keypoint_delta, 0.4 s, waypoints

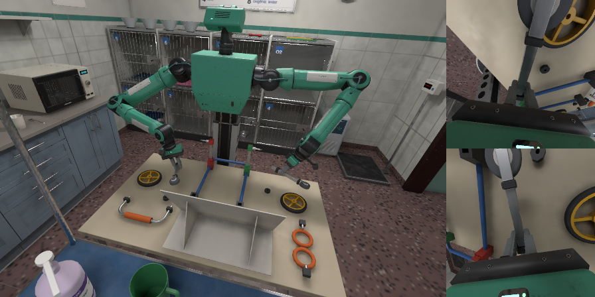R -208 679 893, 29 95 -7, -96 28 -8, 15. L 354 666 869, -42 90 12, -64 -20 -74, 15. Base. Camera 761, 3 52 85, 100 -5 0

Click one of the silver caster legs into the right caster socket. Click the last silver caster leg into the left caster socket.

R467508465547468488583467478 L485494458479483517466487481 B500500500
